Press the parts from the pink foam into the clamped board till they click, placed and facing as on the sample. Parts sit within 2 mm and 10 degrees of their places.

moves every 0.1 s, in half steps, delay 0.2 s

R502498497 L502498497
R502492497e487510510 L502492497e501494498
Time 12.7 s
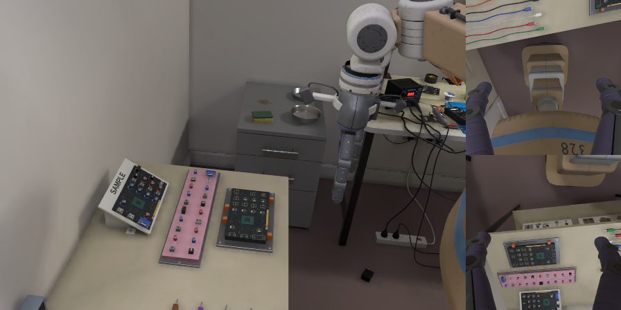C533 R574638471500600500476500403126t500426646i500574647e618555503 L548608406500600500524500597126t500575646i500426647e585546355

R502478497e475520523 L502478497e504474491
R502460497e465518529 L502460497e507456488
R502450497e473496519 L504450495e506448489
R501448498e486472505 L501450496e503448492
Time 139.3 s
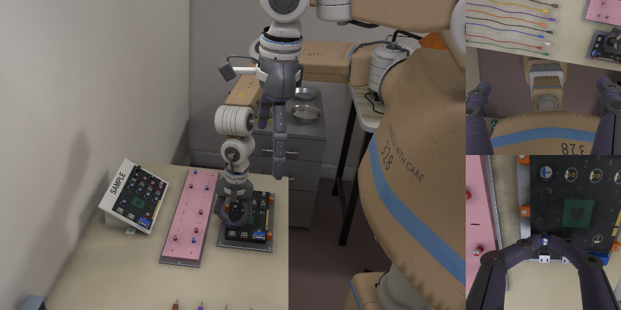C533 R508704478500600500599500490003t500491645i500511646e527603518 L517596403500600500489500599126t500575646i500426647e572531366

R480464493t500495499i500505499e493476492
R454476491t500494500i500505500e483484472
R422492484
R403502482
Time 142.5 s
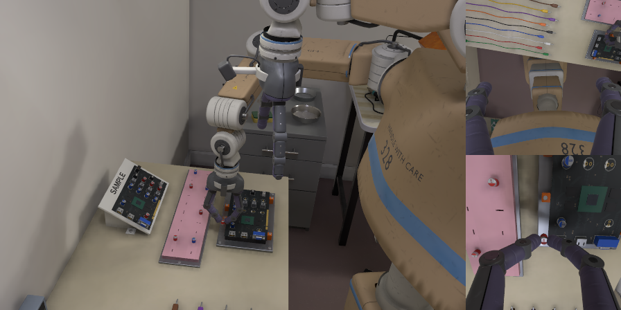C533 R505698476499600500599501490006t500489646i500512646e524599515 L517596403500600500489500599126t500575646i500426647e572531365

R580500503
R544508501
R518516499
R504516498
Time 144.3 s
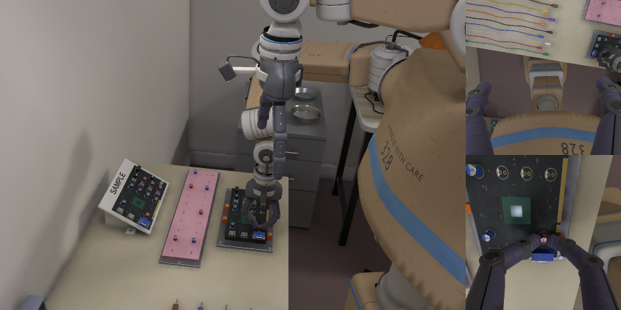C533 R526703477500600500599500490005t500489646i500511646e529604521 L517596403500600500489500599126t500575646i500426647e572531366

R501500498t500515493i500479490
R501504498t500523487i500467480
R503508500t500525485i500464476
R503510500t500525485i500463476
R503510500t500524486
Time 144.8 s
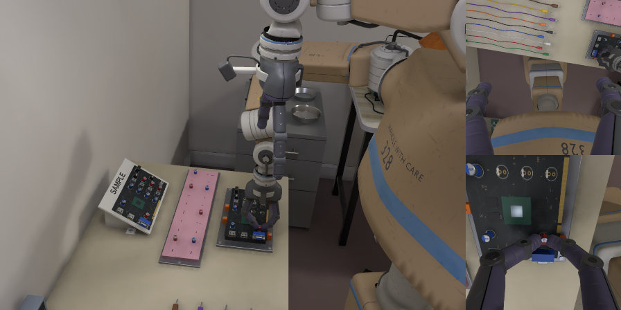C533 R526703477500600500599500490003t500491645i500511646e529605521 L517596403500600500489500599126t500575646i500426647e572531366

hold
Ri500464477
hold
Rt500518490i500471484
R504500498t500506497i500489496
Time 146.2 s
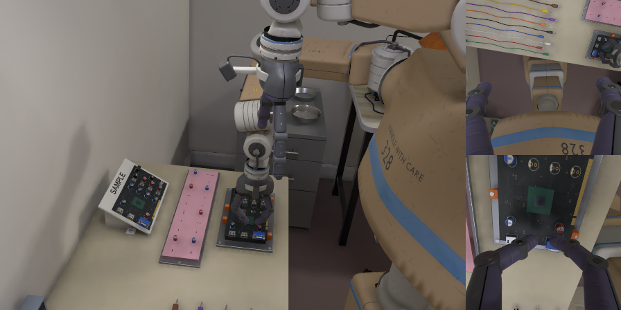C533 R518698474501600500600500505014t500485645i500516646e526600519 L517596403500600500489500599126t500575646i500426647e572531366

R402500471499446502500
R403506472499446502500
R420512477500456503500
R442516484500468503500
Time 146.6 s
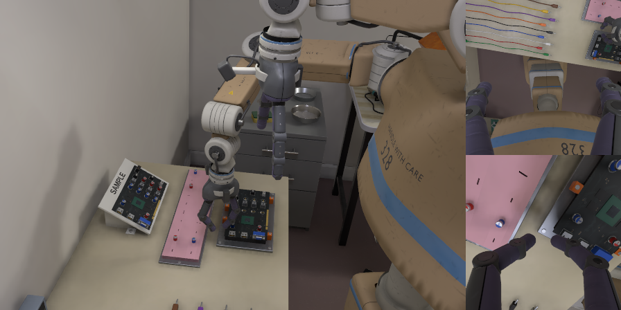C533 R497698468501600500591499542018t500482646i500517647e521598506 L517596403500600500489500599126t500575646i500426647e572531366

R470510490500482503500
R492502497
hold
hold
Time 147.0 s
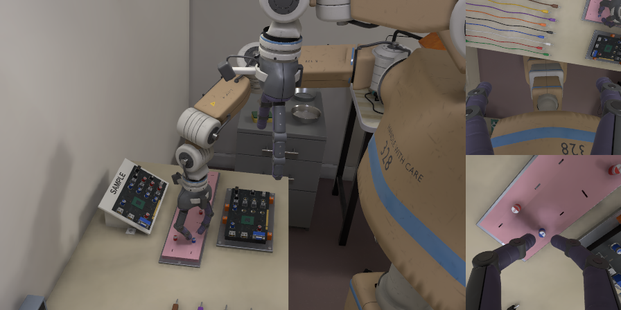C533 R484701465501600500578500563018t500482646i500517647e518600494 L517596403500600500489500599126t500575646i500426647e572531366

R503506500
R501516498
R503518500
R504512498t500505500i500495500
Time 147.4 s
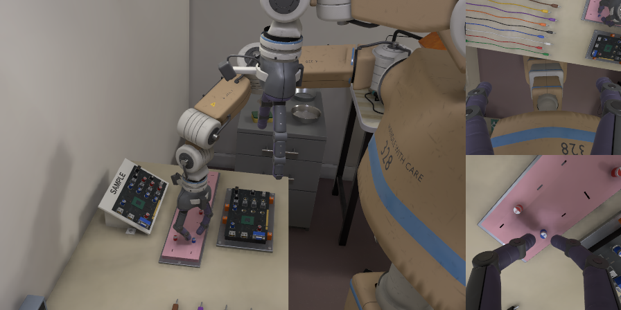C533 R483702465500600500578500563018t500482646i500517647e518601494 L517596403500600500489500599126t500575646i500426647e572531366

hold
Rt500505500i500495500
Rt500505500i500494500
R503498500t500505500i500494500
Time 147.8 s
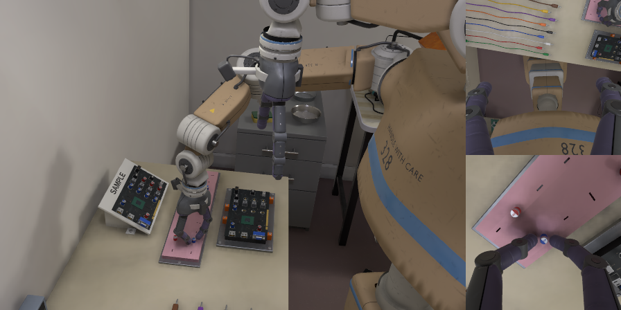C533 R483705465500600500578500563012t500486646i500514647e518603493 L517596403500600500489500599126t500575646i500426647e572531366

Rt500502499i500497498
Rt500504498i500492496
Rt500506497i500490495
R503494500
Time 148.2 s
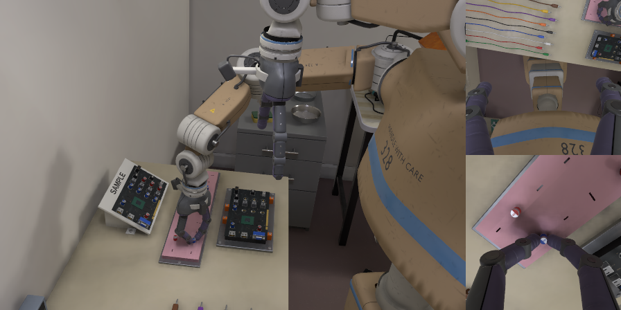C533 R483705465500600500578500563007t500488646i500512647e518603493 L517596403500600500489500599126t500575646i500426647e572531366

R504476498
R506458499500504500500
R518456513500522500500
R537470531500546500500
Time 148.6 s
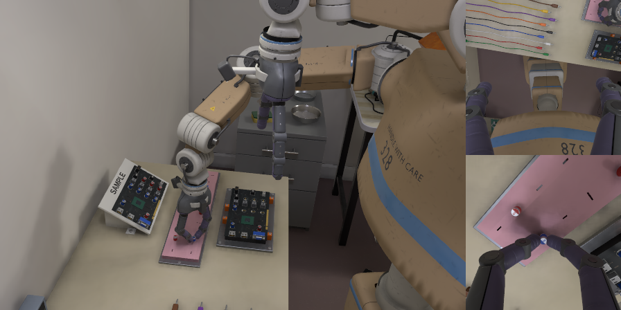C533 R484704465500600500578500563006t500489646i500511646e518602493 L517596403500600500489500599126t500575646i500426647e572531366

R557484553501574498500e519494574
R572494567501596498500
R580496573500606500500
R583496573500608500500
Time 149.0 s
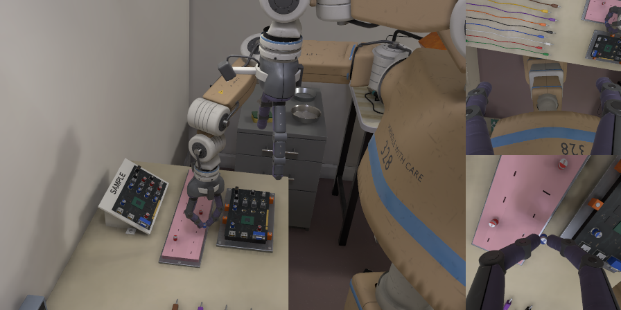C533 R490698471500600500593500537006t500489646i500511646e520598505 L517596403500600500489500599126t500575646i500426647e572531366

R583498573498610499500
R580498570500608497500
R567498561500590497500
R550500543501566498500e537500541
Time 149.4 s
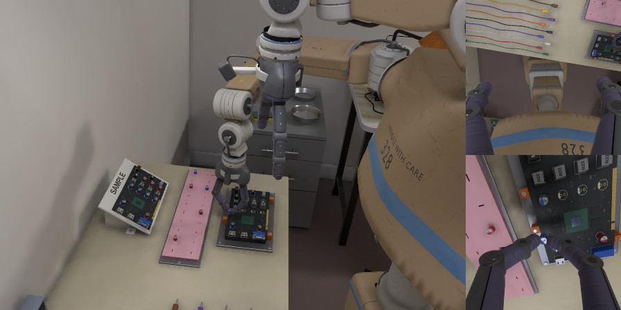C533 R508698488499600500589500453006t500489646i500511646e531601526 L517596403500600500489500599126t500575646i500426647e572531365

R527508521500536500500e518500519
R511514506
R500514500
R501508498
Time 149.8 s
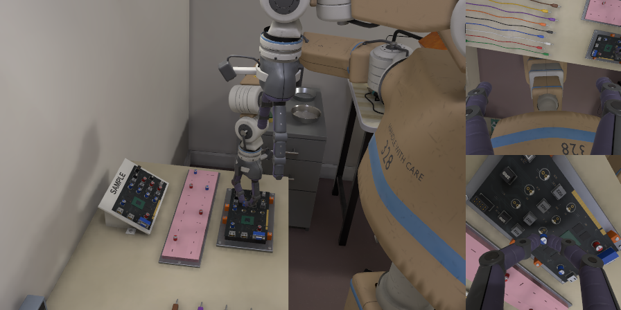C533 R517699496500600500563500422006t500489646i500511646e540602536 L517596403500600500489500599126t500575646i500426647e572531365

R504504498
hold
R501500498
hold
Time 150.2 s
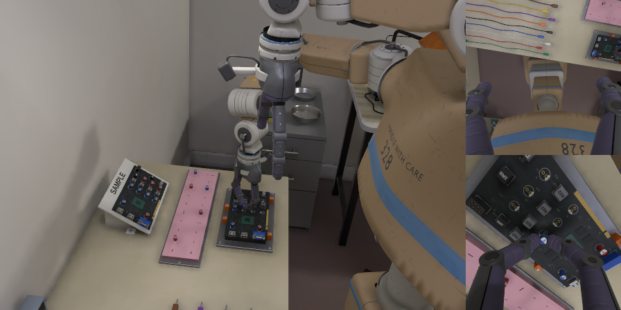C533 R516701496500600500563500422006t500489646i500511646e540603535 L517596403500600500489500599126t500575646i500426647e572531365

hold
hold
R502498497t500509496i500488495
R502500497i500487495
R501502498
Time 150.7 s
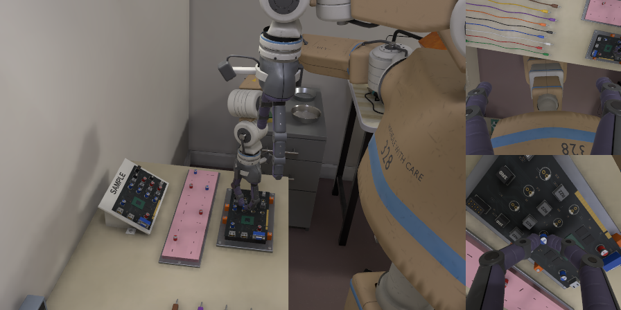C533 R516702496500600500563500423006t500489646i500511646e539603535 L517596403500600500489500599126t500575646i500426647e572531365

R503502500
hold
hold
hold
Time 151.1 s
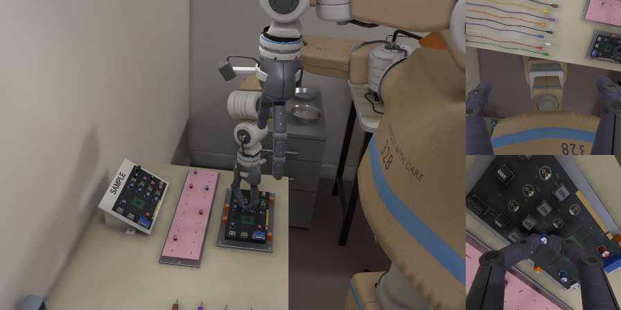C533 R516703496500600500563500423005t500489646i500511647e539603535 L517596403500600500489500599126t500575646i500426647e572531365

R502500497t500515493i500478489
R502504497t500523487i500466479
R501508498t500526485i500463475
R503510500
hold
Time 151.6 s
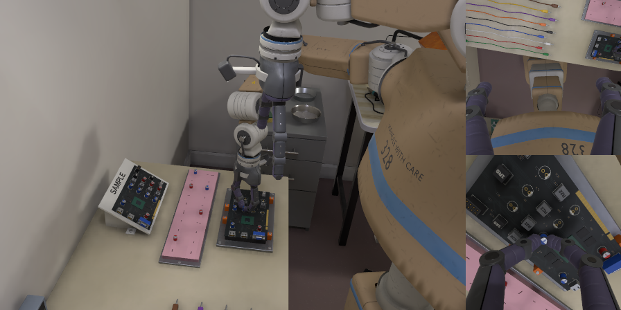C533 R516703496500600500563500422004t500490645i500510646e539604535 L517596403500600500489500599126t500575646i500426647e572531365

Ri500464477
hold
hold
R504500498t500513494i500480491
R504494498t500501500i500499500
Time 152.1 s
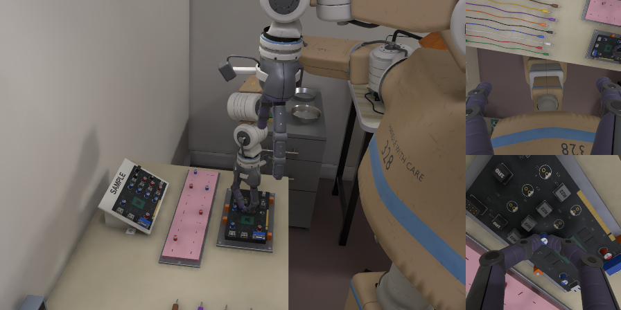C533 R516704496500600500563500423003t500491645i500510646e539604535 L517596403500600500489500599126t500575646i500426647e572531366

R503478500t500498500i500502500
R501464498t500496500i500503500
R484464495500496500500t500496499i500503499
R462476494500490500500t500496500i500504500
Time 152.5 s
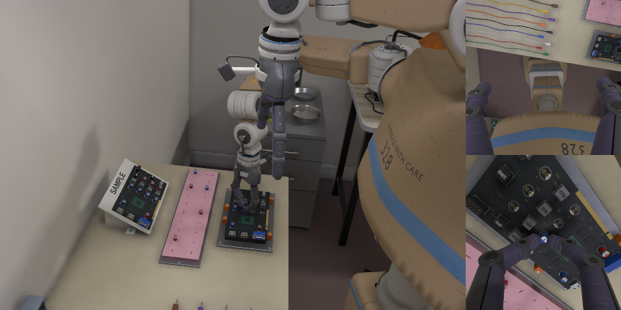C533 R516701497500600500563500423007t500489645i500512646e539604535 L517596403500600500489500599126t500575646i500426647e572531366

R434488491501482498500t500497500i500504500
R416494489502478501500t500498501
R408500488502476501500t500498501
R408506488500476500500
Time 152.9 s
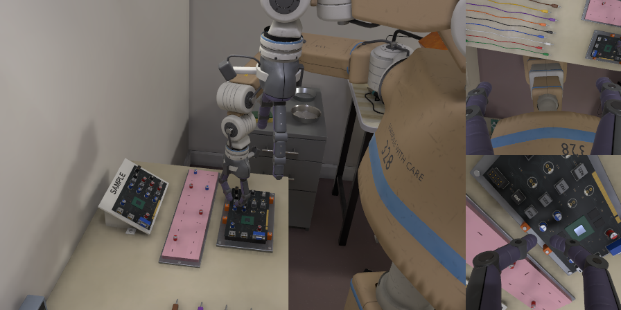C533 R506698495501600500570499428016t500484645i500516646e536601532 L517596403500600500489500599126t500575646i500426647e572531365

R427512490500482500500
R445514493500486503500
R472510497
hold
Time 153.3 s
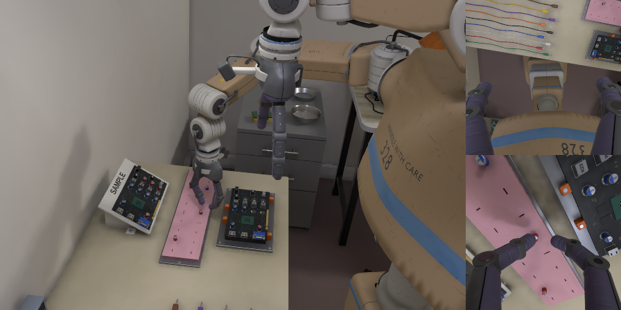C533 R490700493501600500579499439018t500482646i500517646e527602520 L517596403500600500489500599126t500575646i500426647e572531365

hold
hold
R501506498
R501516498
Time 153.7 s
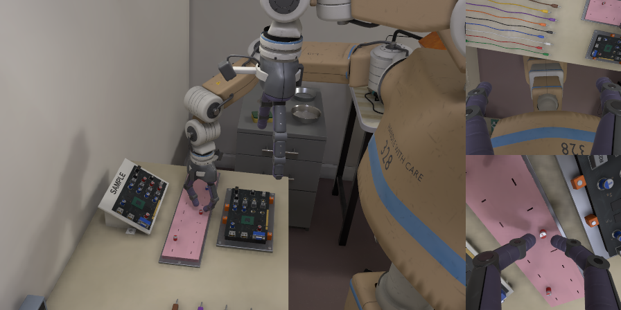C533 R486701493500600500581500441018t500482646i500517646e526603517 L517596403500600500489500599126t500575646i500426647e572531365

R501516498
R504512498t500505500i500496500
hold
Rt500505500
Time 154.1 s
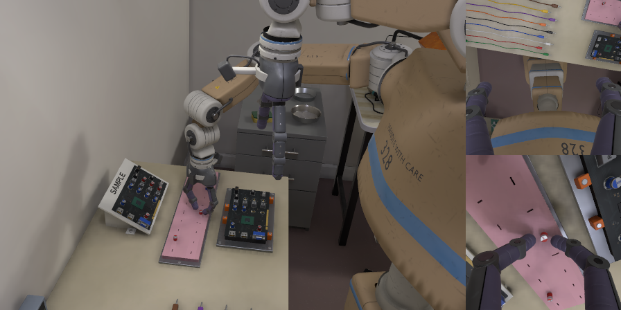C533 R486704493500600500581500441018t500483646i500517646e526605516 L517596403500600500489500599126t500575646i500426647e572531365

R501496498t500505500i500496500
Rt500505500i500496500
Rt500501500i500500501
Rt500503498i500495498
